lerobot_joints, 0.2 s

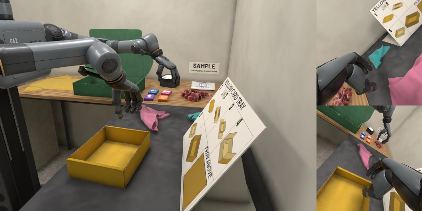R joints 59 68 -54 104 104 -59 -30, 581 -152 161, 0 1 -100, 30 95 1, 37, tips 16 20 124, 26 74 125, 6 74 124, -15 74 121. L joints 50 61 -45 99 57 -64 35, 678 235 169, 0 -1 -100, -98 20 0, 37, tips 17 -20 123, 26 -74 125, 6 -73 125, -15 -73 121. Torso joints 633. Base. Camera 803 -809 444, -15 92 -35, 99 16 1
{"right_j1.pos": 59.0, "right_j2.pos": 68.2, "right_j3.pos": -54.2, "right_j4.pos": 104.2, "right_j5.pos": 104.1, "right_j6.pos": -59.0, "right_j7.pos": -30.4, "right_grip.pos": 38, "right_thumb_x.pos": 16.4, "right_thumb_y.pos": 20.3, "right_thumb_z.pos": 123.6, "right_index_x.pos": 26.0, "right_index_y.pos": 73.6, "right_index_z.pos": 124.8, "right_middle_x.pos": 5.6, "right_middle_y.pos": 73.6, "right_middle_z.pos": 124.4, "right_ring_x.pos": -15.0, "right_ring_y.pos": 73.9, "right_ring_z.pos": 120.8, "left_j1.pos": 50.2, "left_j2.pos": 61.2, "left_j3.pos": -45.4, "left_j4.pos": 98.6, "left_j5.pos": 57.4, "left_j6.pos": -63.7, "left_j7.pos": 34.6, "left_grip.pos": 38, "left_thumb_x.pos": 17.1, "left_thumb_y.pos": -20.1, "left_thumb_z.pos": 123.5, "left_index_x.pos": 26.0, "left_index_y.pos": -73.6, "left_index_z.pos": 124.9, "left_middle_x.pos": 5.6, "left_middle_y.pos": -72.8, "left_middle_z.pos": 124.9, "left_ring_x.pos": -14.9, "left_ring_y.pos": -73.2, "left_ring_z.pos": 120.9, "t1.pos": 632.5, "forward.pos": 0.0, "left.pos": 0.0, "turn_left.pos": 0.0}

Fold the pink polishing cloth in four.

{"right_j1.pos": 59.0, "right_j2.pos": 68.2, "right_j3.pos": -54.2, "right_j4.pos": 104.2, "right_j5.pos": 104.1, "right_j6.pos": -59.0, "right_j7.pos": -30.4, "right_grip.pos": 39, "right_thumb_x.pos": 15.9, "right_thumb_y.pos": 20.3, "right_thumb_z.pos": 123.6, "right_index_x.pos": 25.9, "right_index_y.pos": 73.7, "right_index_z.pos": 124.7, "right_middle_x.pos": 5.6, "right_middle_y.pos": 73.6, "right_middle_z.pos": 124.5, "right_ring_x.pos": -15.2, "right_ring_y.pos": 73.7, "right_ring_z.pos": 120.8, "left_j1.pos": 48.8, "left_j2.pos": 62.4, "left_j3.pos": -44.8, "left_j4.pos": 98.5, "left_j5.pos": 55.9, "left_j6.pos": -63.9, "left_j7.pos": 37.4, "left_grip.pos": 39, "left_thumb_x.pos": 17.0, "left_thumb_y.pos": -20.1, "left_thumb_z.pos": 124.3, "left_index_x.pos": 26.1, "left_index_y.pos": -74.1, "left_index_z.pos": 124.9, "left_middle_x.pos": 5.6, "left_middle_y.pos": -73.6, "left_middle_z.pos": 125.1, "left_ring_x.pos": -15.3, "left_ring_y.pos": -73.2, "left_ring_z.pos": 120.8, "t1.pos": 632.6, "forward.pos": 0.0, "left.pos": 0.0, "turn_left.pos": 0.0}
